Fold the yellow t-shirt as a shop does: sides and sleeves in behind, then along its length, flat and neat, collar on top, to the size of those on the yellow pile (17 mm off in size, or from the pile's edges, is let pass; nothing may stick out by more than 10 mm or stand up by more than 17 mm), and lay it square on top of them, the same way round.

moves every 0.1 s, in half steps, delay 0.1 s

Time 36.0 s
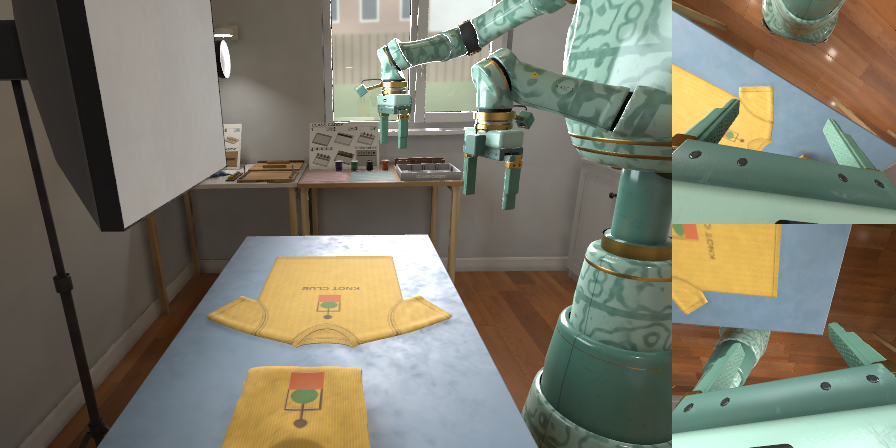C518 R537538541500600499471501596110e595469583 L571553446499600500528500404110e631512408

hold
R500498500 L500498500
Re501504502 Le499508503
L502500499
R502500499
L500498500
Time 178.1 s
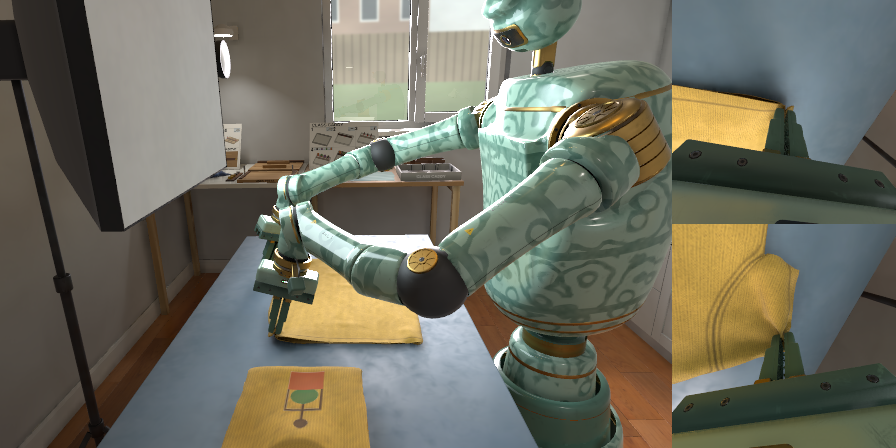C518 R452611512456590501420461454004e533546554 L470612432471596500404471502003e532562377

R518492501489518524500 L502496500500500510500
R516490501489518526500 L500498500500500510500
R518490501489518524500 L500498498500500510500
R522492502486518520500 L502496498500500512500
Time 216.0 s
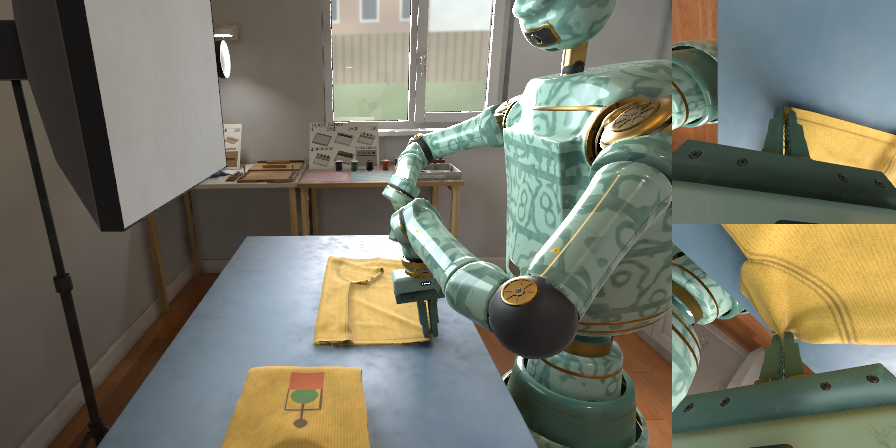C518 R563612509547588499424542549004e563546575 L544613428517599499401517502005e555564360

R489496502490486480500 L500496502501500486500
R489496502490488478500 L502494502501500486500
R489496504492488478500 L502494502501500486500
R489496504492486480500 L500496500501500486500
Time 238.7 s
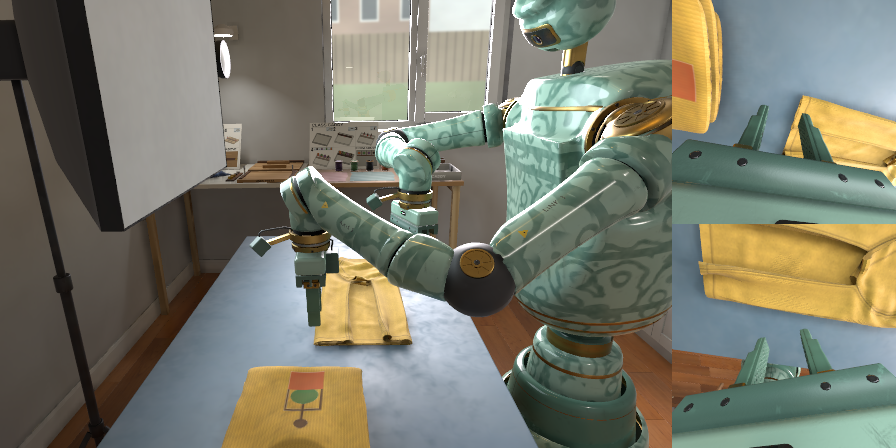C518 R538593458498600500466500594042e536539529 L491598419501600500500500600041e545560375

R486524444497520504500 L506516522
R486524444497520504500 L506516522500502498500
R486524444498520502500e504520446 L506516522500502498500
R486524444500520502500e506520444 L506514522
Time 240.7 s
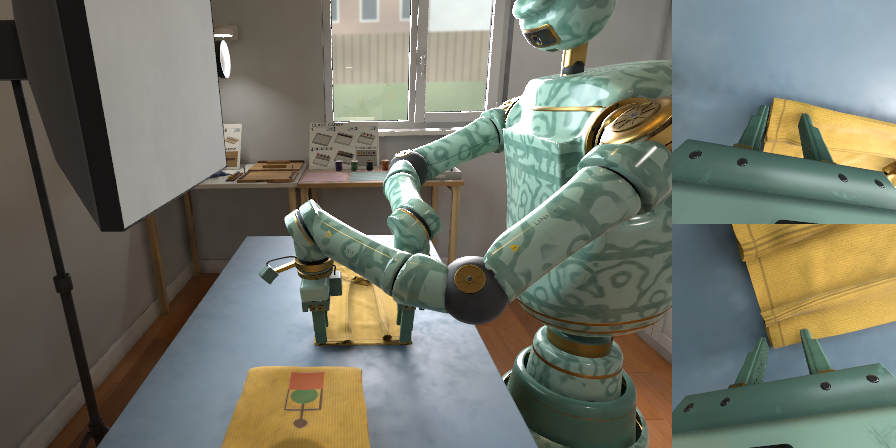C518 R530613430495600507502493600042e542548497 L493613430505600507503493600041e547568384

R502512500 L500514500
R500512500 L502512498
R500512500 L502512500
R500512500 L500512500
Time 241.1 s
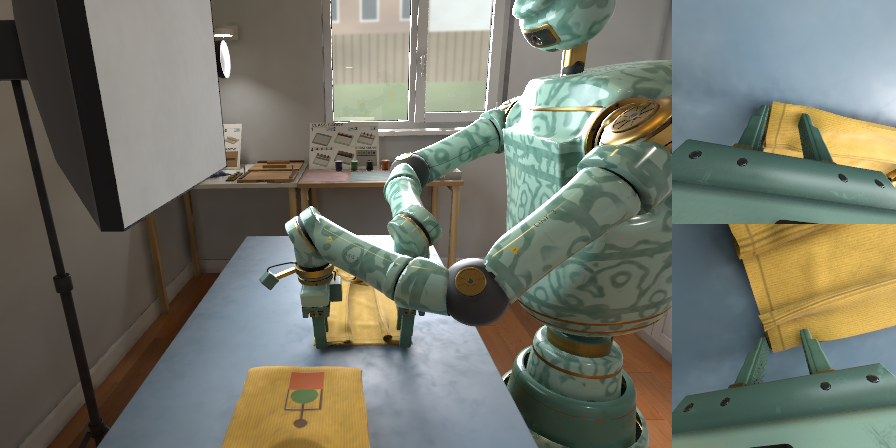C518 R530615430495600507502493600042e542550497 L493616430505600507503493600041e548569385

hold
R500508500
hold
hold
R500508500500500500490 L502510500502500498490
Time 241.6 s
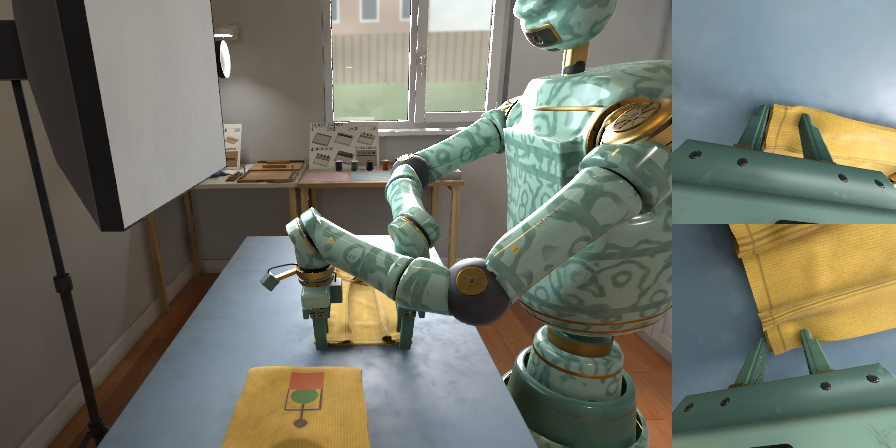C518 R530616429495600507502493600042e542550497 L492616430505600506503494600041e548569385

R500508500500500500490 L502510500502500498490
L502510500500500500490
hold
R500508500500500500493 L500508500500502498493
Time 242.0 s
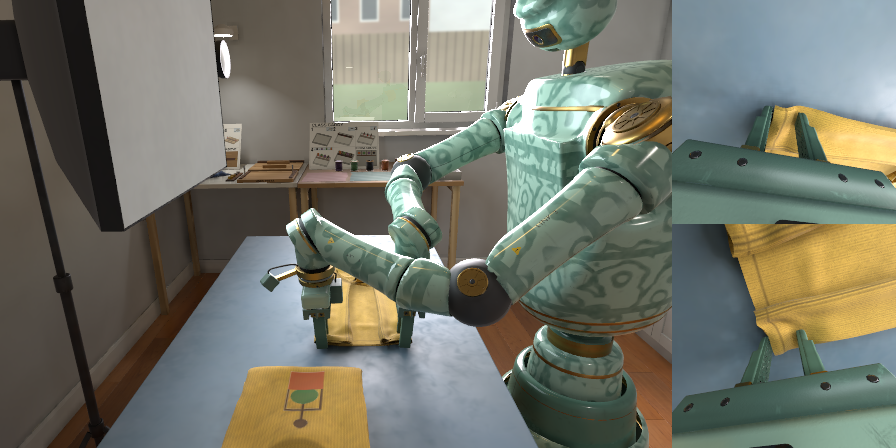C518 R530616429495600507502493600033e542550496 L492616430505600507502493600031e548569385

L500508500
L500510498500500500500
hold
R500508500498500500492 L500508498498500500493
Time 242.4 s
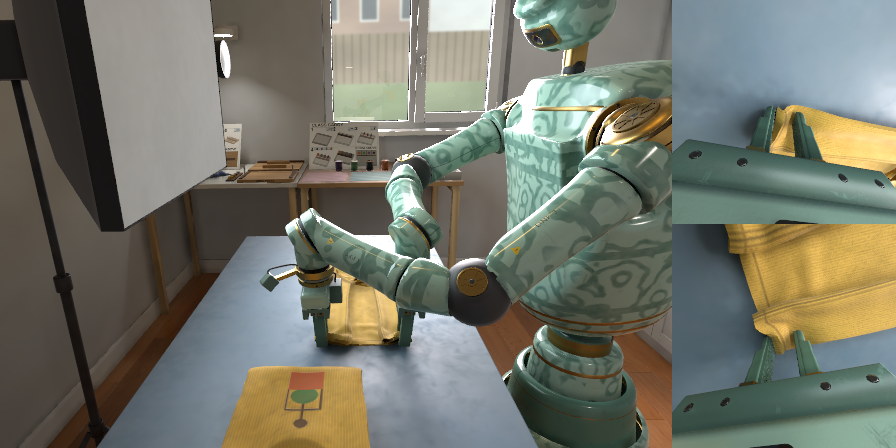C518 R530616430494600508502492600026e542550496 L492616430505600508503492600024e548569385

hold
hold
L501510496
R500508498498500500492 L501510496498500500494
hold
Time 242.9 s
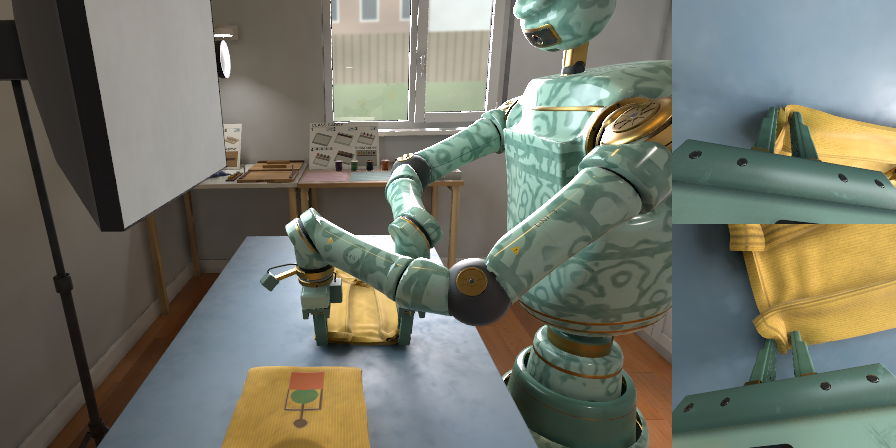C518 R530615430494600508502493600013e542550496 L492616431505600508503492600013e548569385

hold
hold
R500508500500500498494 L501510496498500500494
R500508500500500498494 L501510496498500500494
hold
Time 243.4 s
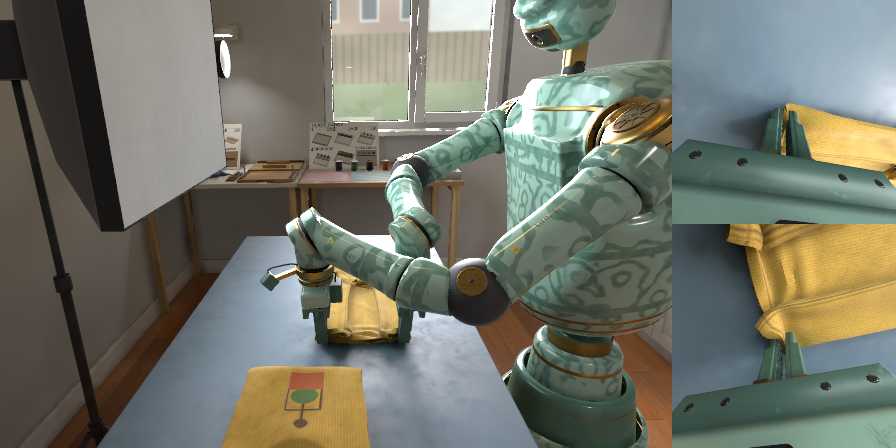C518 R530615430495600508502492600006e542550496 L492616431505600508503492600007e548569385

R500510500498500500500
hold
hold
R500510500500500500490
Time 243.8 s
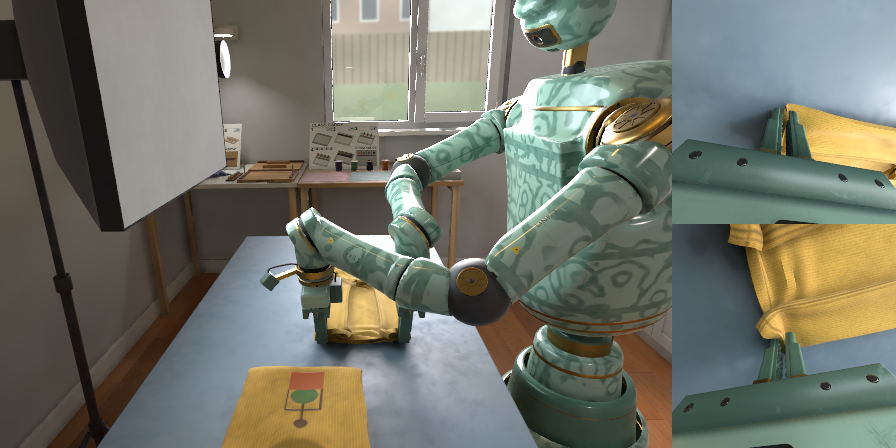C518 R530615430494600507502493600006e542550496 L492616431505600508503492600007e548569385

hold
hold
hold
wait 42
R500500500494500499500 L501502496492498499500
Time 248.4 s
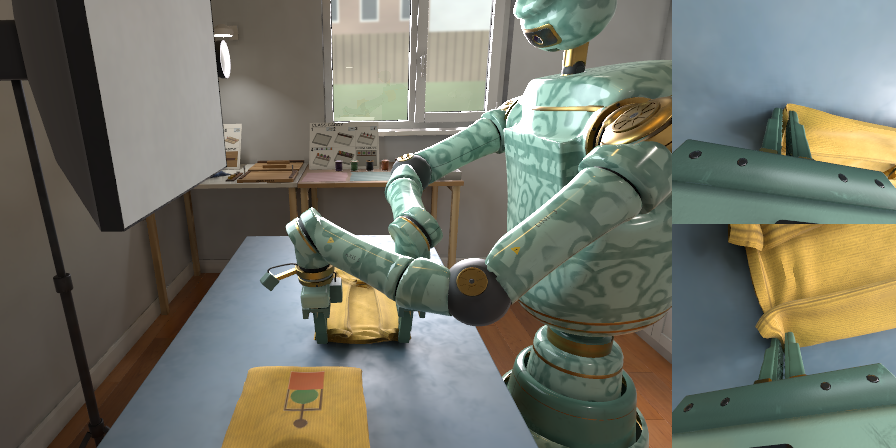C518 R530615430494600507502493600005e542550496 L492616431505600508503492600007e548569385

R500492500488500498500 L501492494486498497500
R500486500484500499500 L501484496484498499500
R502480502484502499500 L502480500484500501500
R501478504480502500500 L503478505480500500500
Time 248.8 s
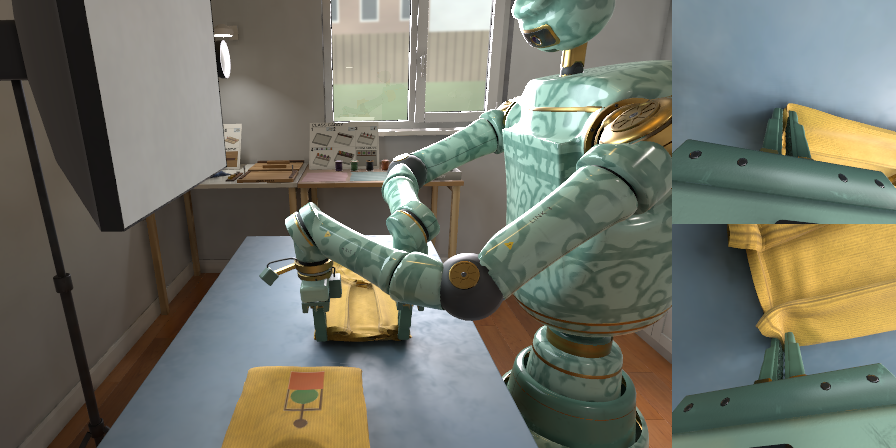C518 R530613430495600497503503600005e541550503 L493614430505600497502503600006e546567387

R500480508476500499500 L500480508476500499500
R500482512474500499500 L500482512474500499500
R499482514473500501500 L502482513473500501500
R502482513473500501500 L502480513473500501500
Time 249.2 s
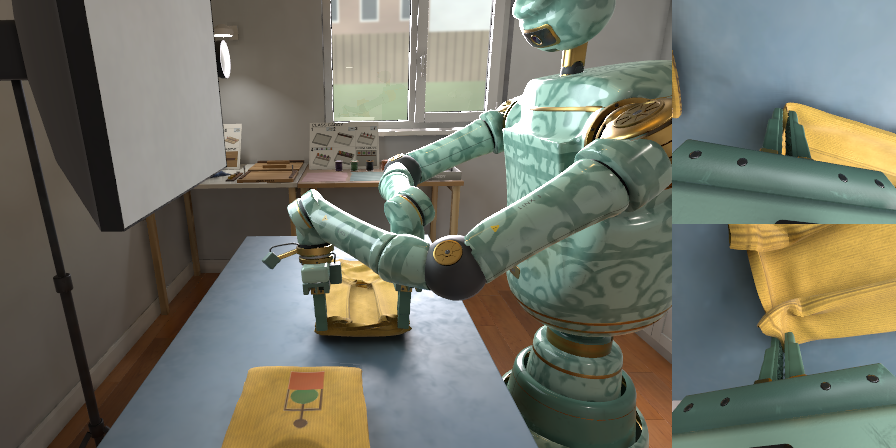C518 R530608432494598479503521598005e540553515 L493610432505598479502521598006e542562393

R502482513476500499500 L502478513473500501500e481464537
R500482510476500499500 L501480514476500499500e479456537
R500482510475500501500 L502480513478500500500e481456535
R501490506484500501500 L503488507486500501500e487474524
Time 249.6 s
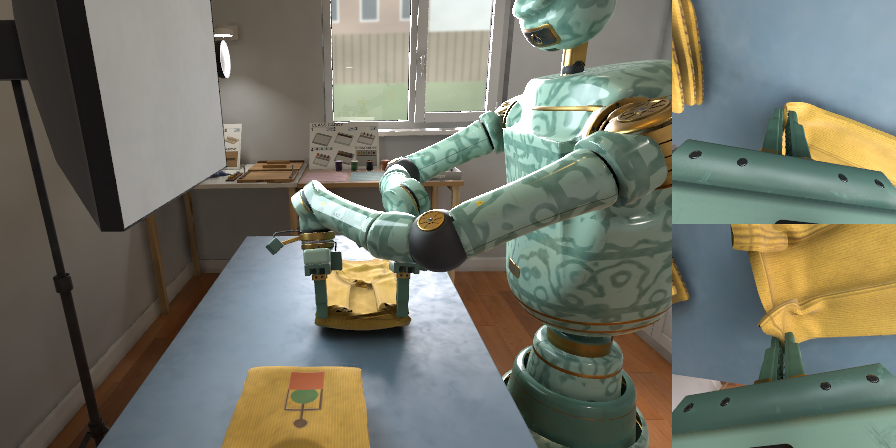C518 R530605434494592462503538592005e542557527 L493606435505592461502539592006e537553401

R502496502 L502496502494500501500
hold
L500500498500500500490
hold
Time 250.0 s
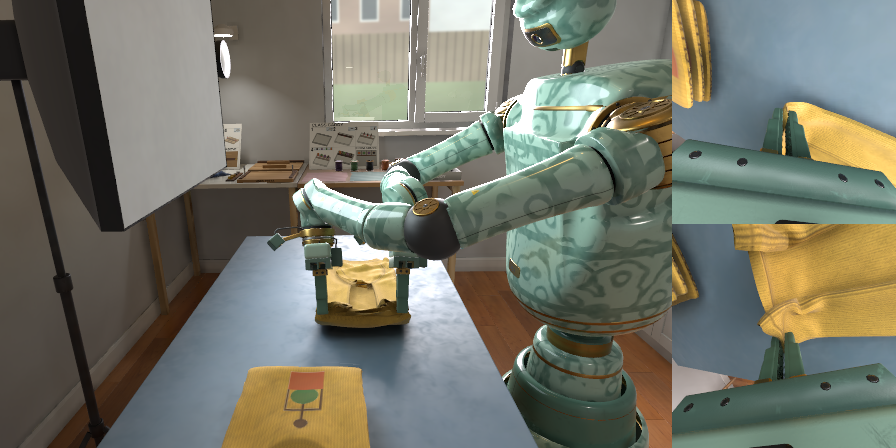C518 R530604434494591459503541591005e543558529 L493605435505591459502541591006e537552403

L502498500
hold
R502502500
hold
hold
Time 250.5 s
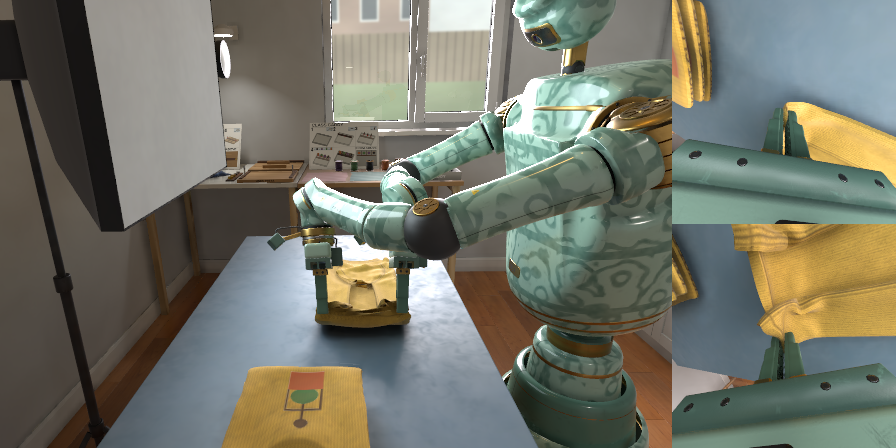C518 R530604435494591460503541591005e543558529 L493605435505591459502541591005e537552402

hold
R501496506492500500500 L500496508494500499500
R501490514484500499500 L501492516486500499500
R502488521482500501500 L502488521482500501500e493474546
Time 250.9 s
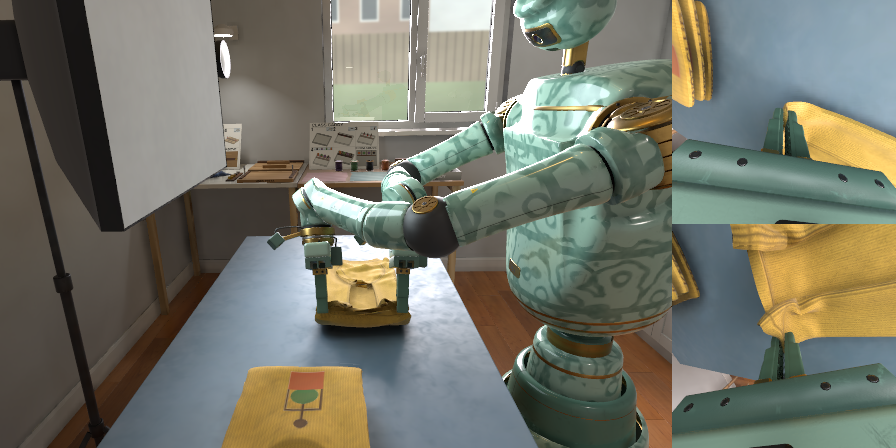C518 R530604435494590456503544590005e544558530 L493605436505590456502544590005e537551404

R502488521482500501500 L502488521482500501500e497470546
R501490516484500501500 L501488518484500501500e501476549
R501488516484500501500 L501488518484500501500e506482552
R503490519484500501500 L503488519484500501500e510484557
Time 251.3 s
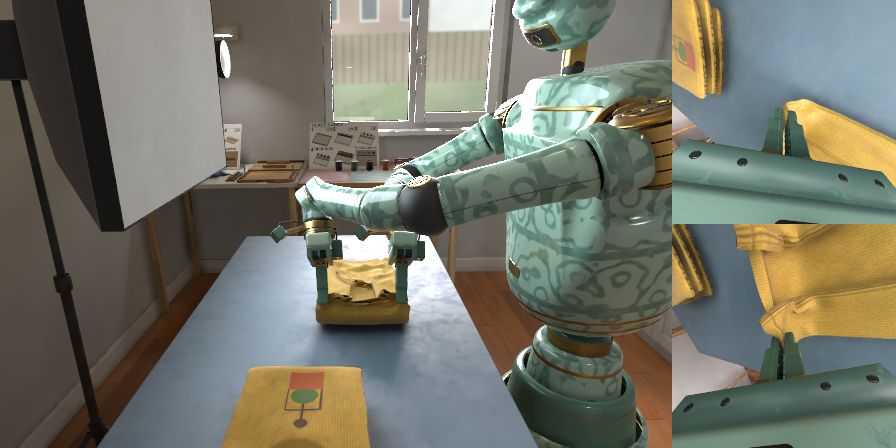C518 R530602439494583445502555584005e547562539 L493602440505583445502555584005e536546414

R501488518482500501500e529518538 L502488521484502501500e515484562
R501488518482498501500e530518536 L500486520484502501500
R503490519484498499500 L501488518486500501500
R502492513490500500500 L502492511490500500500
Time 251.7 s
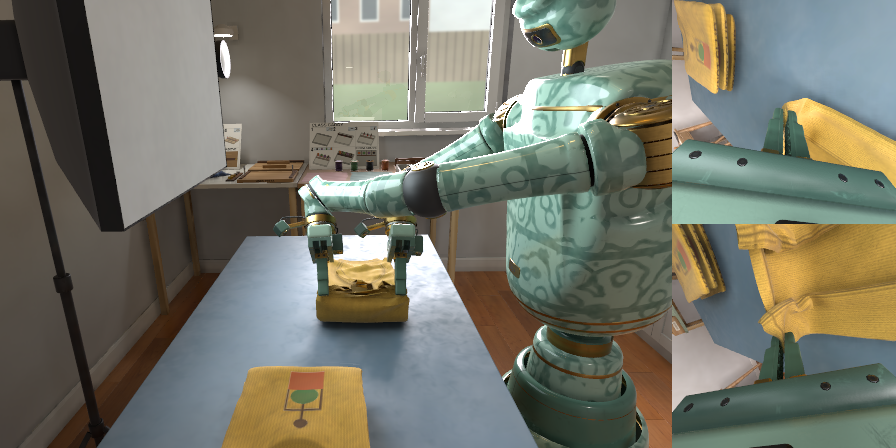C518 R531599444494575434502566575004e554565549 L493600445504576435502565576005e541543431

hold
hold
hold
R500500500 L502500500
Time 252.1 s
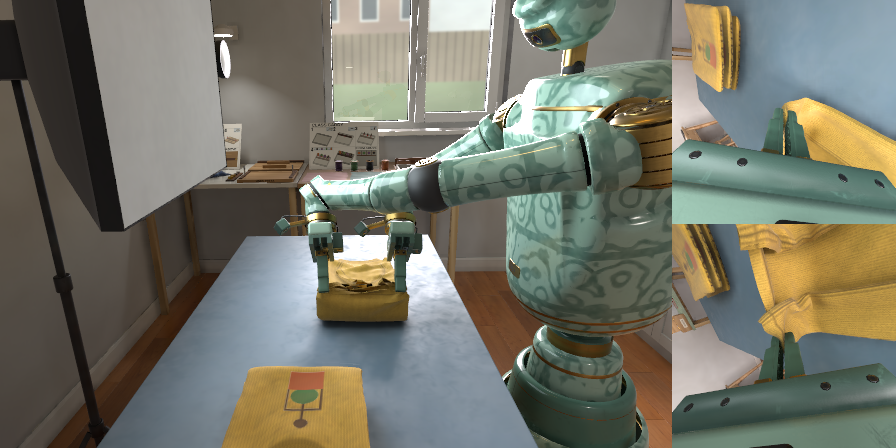C518 R531599444494574433502567574004e555566550 L493599445504574433502567574005e542542434

hold
B500496500
B500487500
B500474500
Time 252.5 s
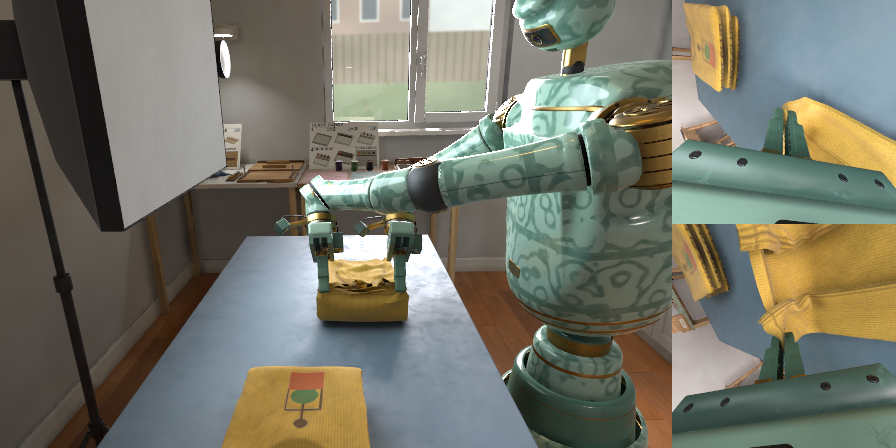C518 R531599446494574433502567574004e555566553 L493600447504575434502566575005e542542435

B500463500
B500454500
B500449500
B500446500
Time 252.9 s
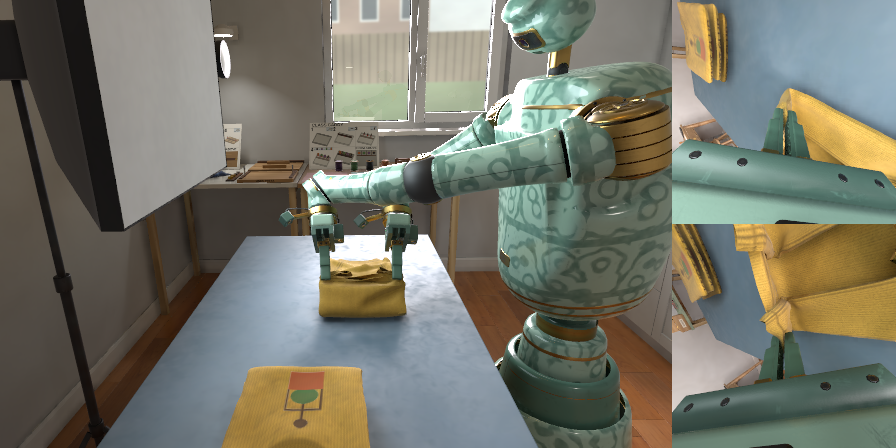C518 R531599465494574433502567574004e555566571 L494599466504574433502567575005e543542454

B501447500
B501451500
B500457500
B500467500
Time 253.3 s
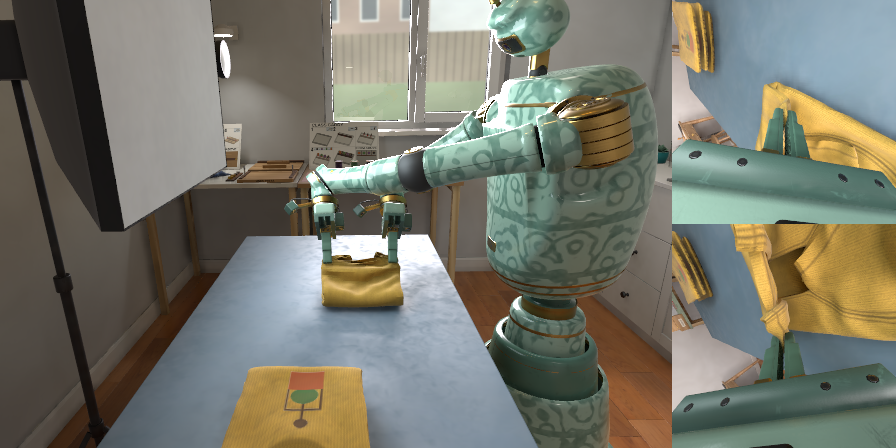C518 R531599484494574433502567574004e556566588 L494599485504574433502567574005e543542471

B500478500
R501500496 B500490500
hold
hold
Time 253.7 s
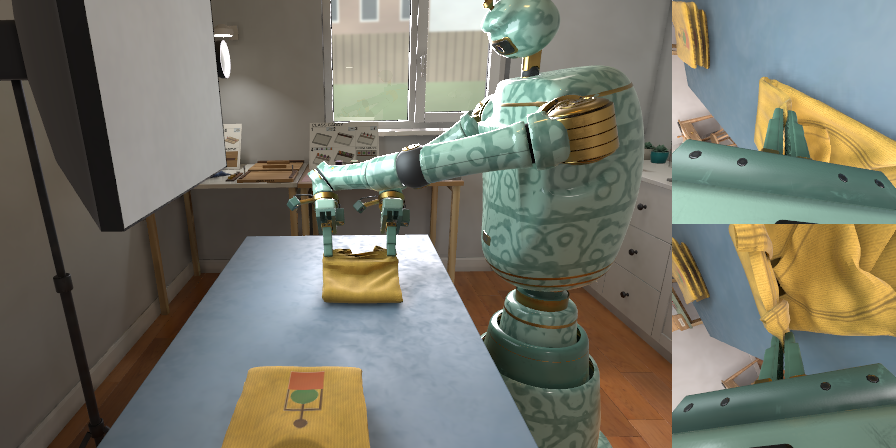C518 R531599492494574433502567574004e556566598 L494599493504574433502567574005e543542481

hold
hold
hold
hold
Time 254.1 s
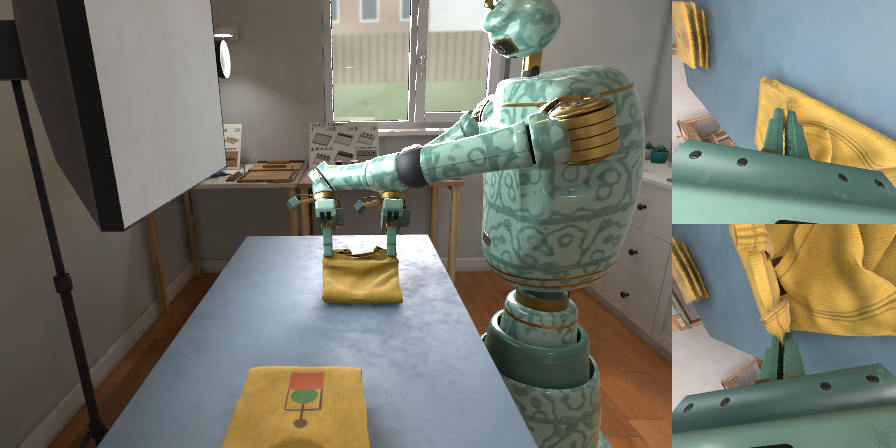C518 R531599492494574433502567574004e556566598 L494599493504574433502567574005e543542481

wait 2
R500498498 L500498498 B500500499
R501498494500498500500 L501498492500498500500 B500500497
R502500490 L502500488 B500500494
R504500489500496500500 L503500484500496500500 B500500492
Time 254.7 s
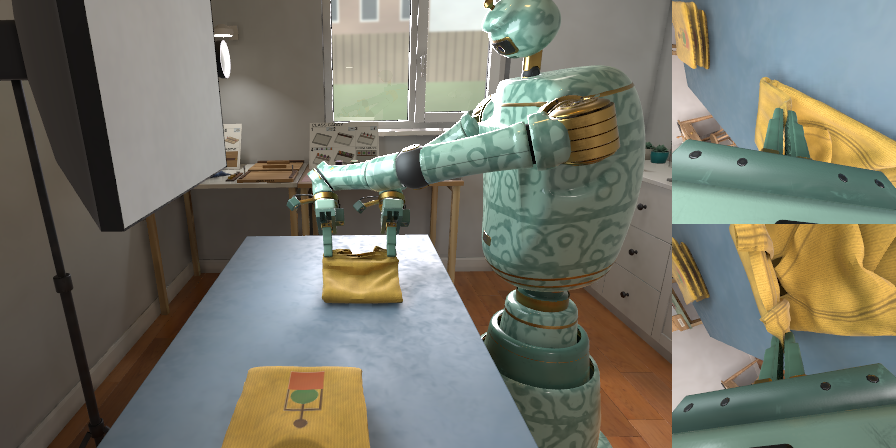C518 R531599492494574433502567574004e556566597 L494599492504574433502567575005e542543479

R504498487 L504498480 B500500490
R503498482500494500500 L502498474500494500500 B500500487
R504500478500494500500 L503498470500494500500 B500500485
R504500476498494500500 L505498468498492500500 B500500484
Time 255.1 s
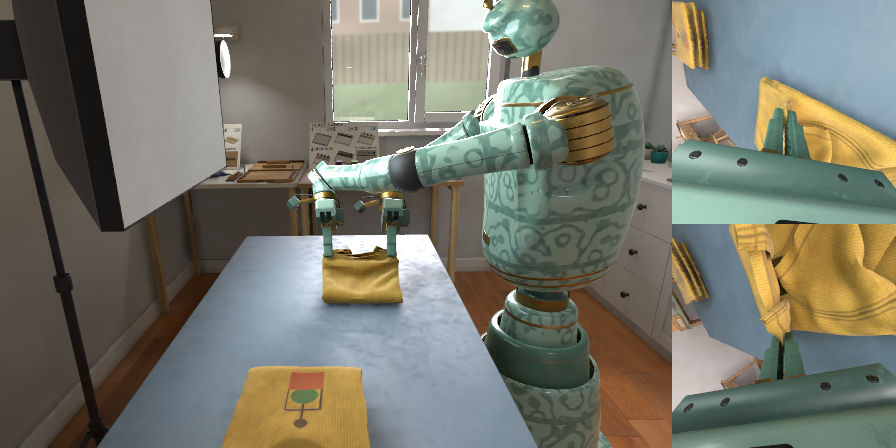C518 R531599492494574433502567574004e558566597 L494600492504575434502566575005e537543475

R506498475498492502500 L505498464498492500500 B500500482
R506498472500492502500 L505498462500492500500 B500500480
R505498470500492500500 L505498460500492500500 B500500479
R505498468500492500500 L506498456500490500500 B499500478
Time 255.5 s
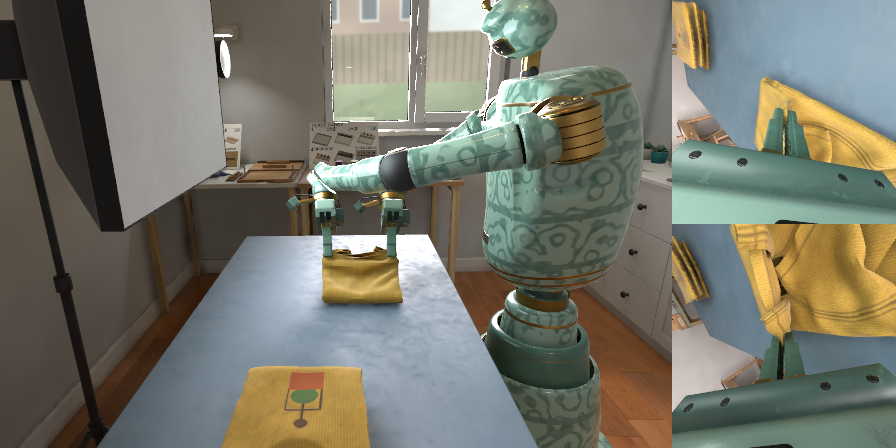C518 R531599492493574433501567574004e560566596 L494599492504574433502567574005e533542472

R507500468500490500500 L506500456500490500500 B499500477
R506500466500490500500 L507498454500490500500 B500500476
R506498466498490500500 L506498454500490500500 B500500476
R505498466498490500500 L503498454500490498500 B500500476
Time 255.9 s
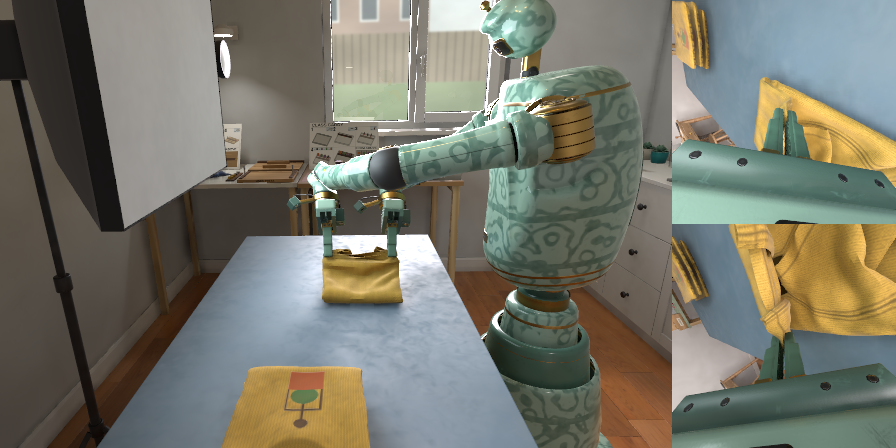C518 R532599491494574433501567574004e563566594 L494599492504575433502567575005e527540468

R506498468500492500500 L505498454498490498500 B500500476
R508498468500492500500 L506498456498490500500 B500500476
R505500468500490500500 L505500456500490500500 B500500477
R505498468500490500500 L506500458500492500500 B500500478
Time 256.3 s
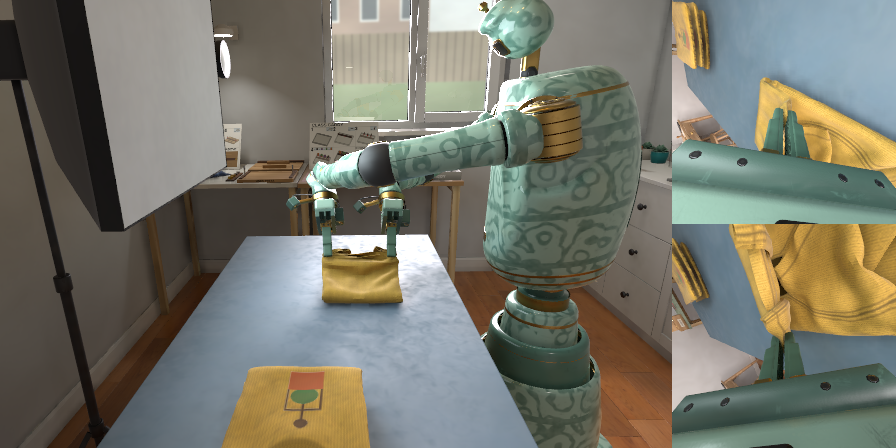C518 R531599492494574433502567574004e568565593 L494600492504574433502567574005e521538466

R506498470500492500500 L506498460500492500500 B500500479
R506500473498494500500 L505498464500492500500 B500500481
R506500475498494500500 L503498466500492500500 B500500482
R504498478500494500500 L503500470498494500500 B500500484
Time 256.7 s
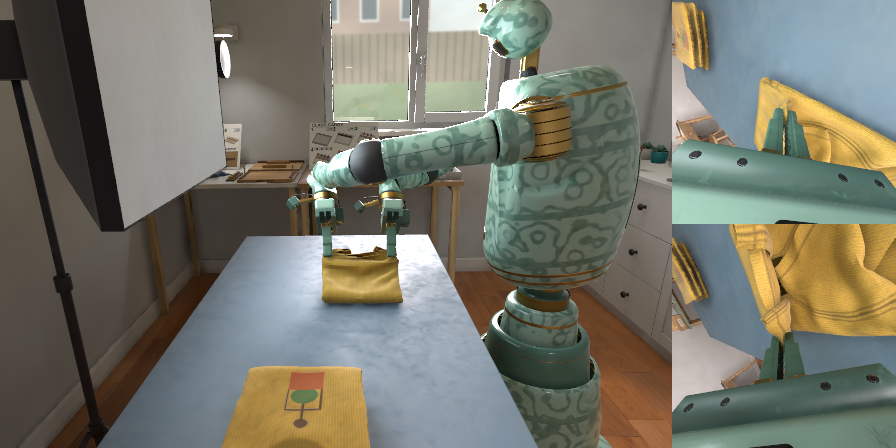C518 R531599492494574433502567574004e570565591 L494599492504575434502566575005e518537465

R504498481500494500500 L503498473498494500500 B499500486
R504498483500494500500 L503498477500494500500 B499500488
R504500487500496502500 L503498481 B500500490
R503498490 L502500486500498500500 B500500492
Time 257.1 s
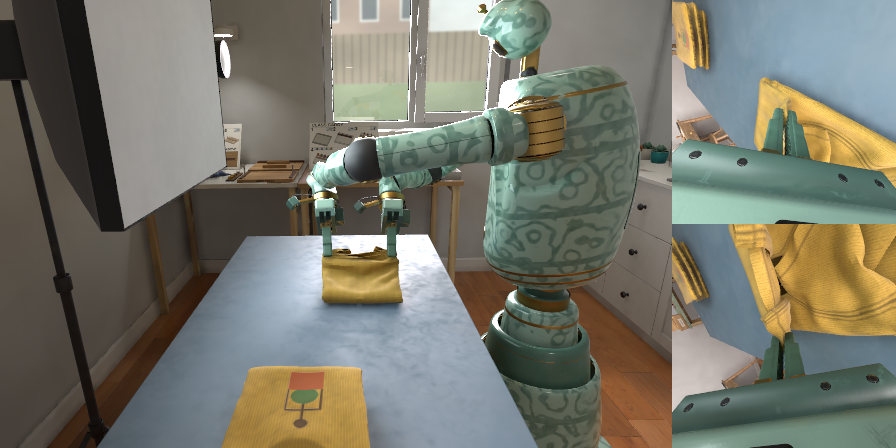C518 R532599492494574433502567574004e572565590 L494599492504574433502567574005e516536464

R501498492500498500500 L501500492 B500500495
R501498496 L503498493
hold
hold
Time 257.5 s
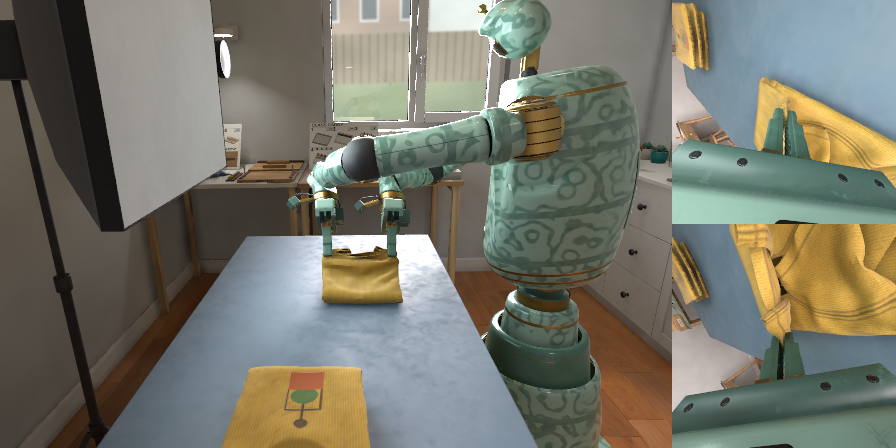C518 R532599492493574433502567574004e573565590 L494599492504574433502567575005e514535464

hold
hold
R502500510498500500500 L502500512498500500500
R502502522 L502502522
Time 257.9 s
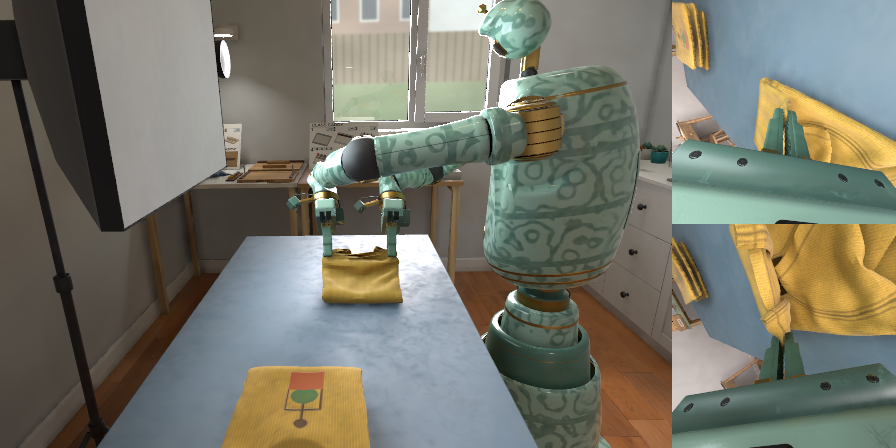C518 R532599492493574433502567574004e573565590 L494600493504574433502567574005e515535465

R501504528496500501500 L503504528496500501500e506496536
R500504526 L503504528e504492538
R502504524496500501500 L503502528498500500500e506494538
R500504526 L502502526498500500500e508498537
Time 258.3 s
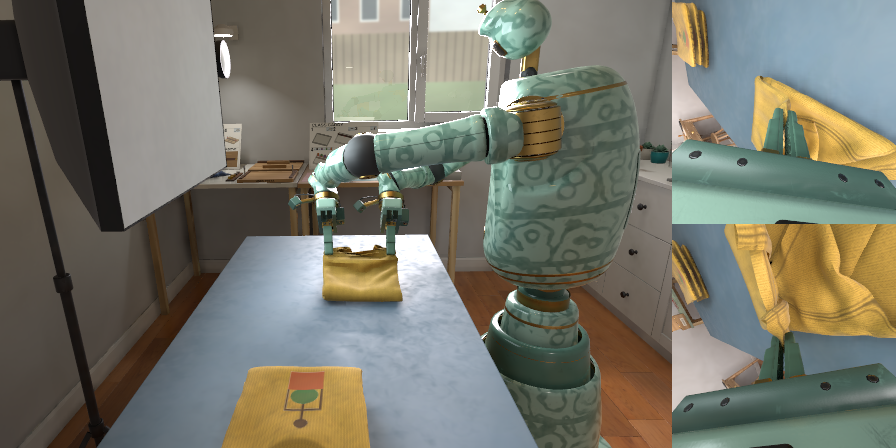C518 R532600498493573432502569573004e576566595 L494601499504573432502568573005e516535473

R500502526496500501500 L502502526496500501500e510498539
R500504526 L502504526e510500539
R500504526498500498500 L501504528496500503500e512504537
R500504526498500498500 L500504526
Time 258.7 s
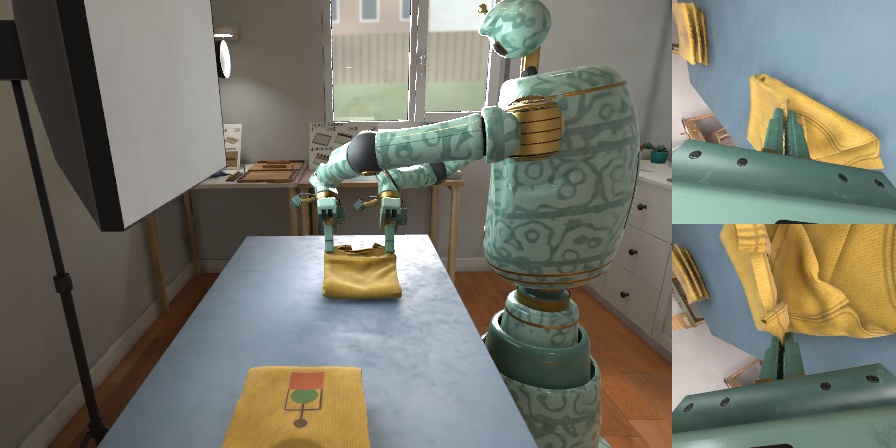C518 R531601504493571430502570571004e579567600 L494601505504571430502570571005e518535481

R502506524496500501500 L502506524498500500500
R500508522 L502508522498500498500
R499510520498500500500 L502508522496500501500
R500510522498500500500 L502510522
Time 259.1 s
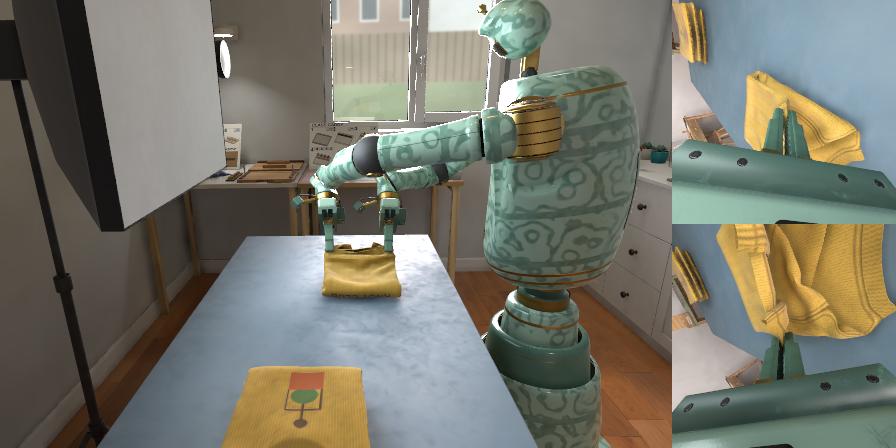C518 R531602509493570429502571570004e582568603 L495603510504570428501572570005e521538488

R502510522496500501500 L504510522498502500500
R502510522 L504510522
R500510522498500498500 L502508522498500500500
R499508520 L501508520496500501500
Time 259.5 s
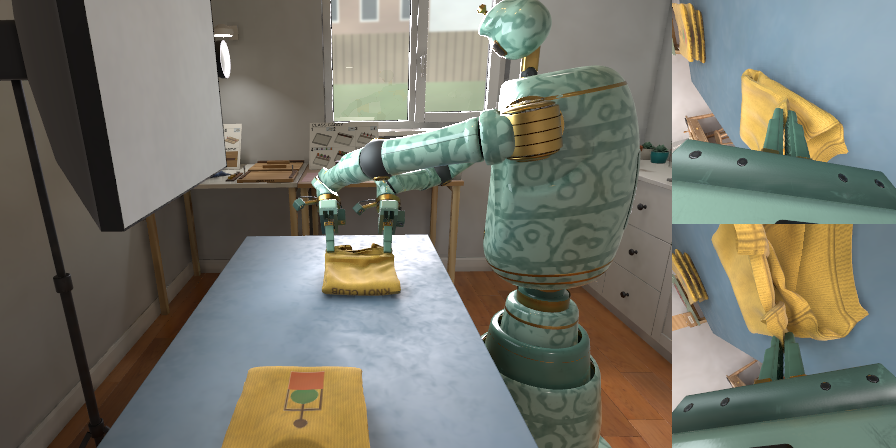C518 R531605514493569428502573569004e585569606 L495606514504569428502572569005e526541495

R500506512498500500500 L502504512
L503502504
hold
R502498500
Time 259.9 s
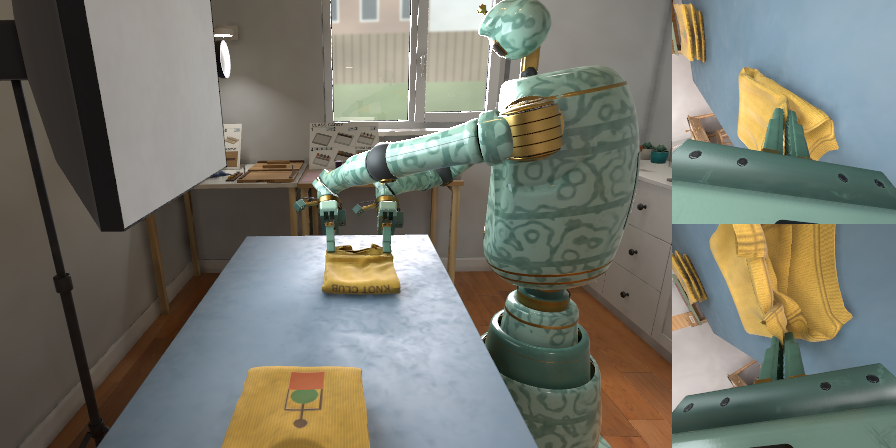C518 R531606515493568427502573568004e586570607 L495606516503568427502573568005e529543499

hold
hold
hold
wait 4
R501502504 L501502504
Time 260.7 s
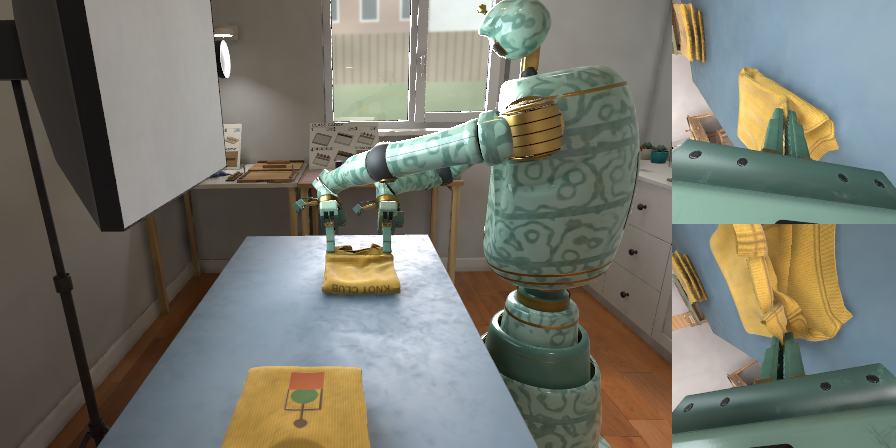C518 R531606515493568427502573568004e586570607 L495606516503568427502573568005e528543499

R499504508 L502504510502498500500
R500504512502500500500 L502504512
R502504512 L502504512
R502504510 L502506510502502500500
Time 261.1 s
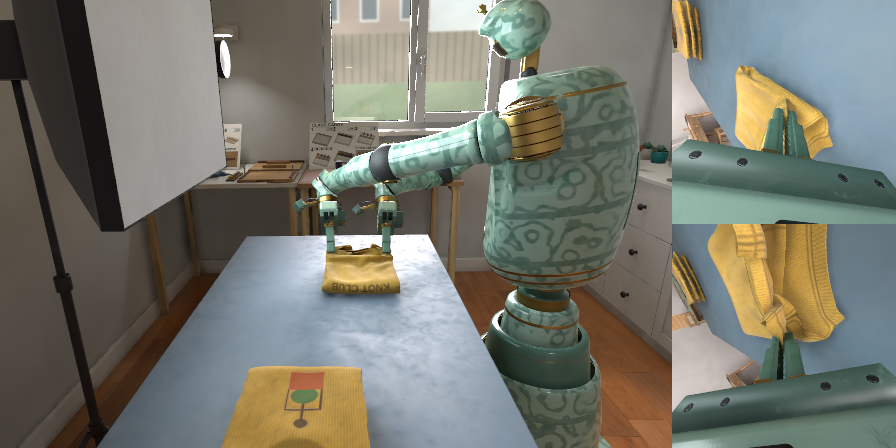C518 R531607518493569428502572569004e587570608 L495607518504569427501573569005e532544503

R502504510502498500500 L502504510
R501502506 L499502506
R500500502
hold
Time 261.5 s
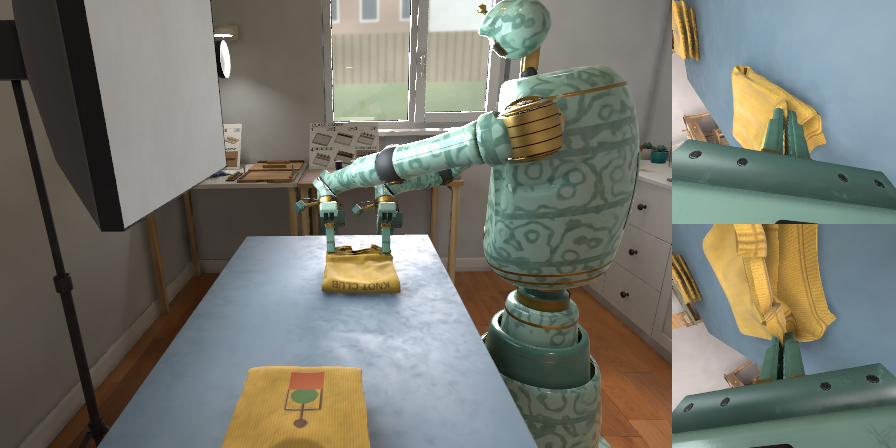C518 R531607519494570428501572570004e587569609 L495608520504569428502572570005e535545506

R500498500
L502498498
hold
L502498500500498500500
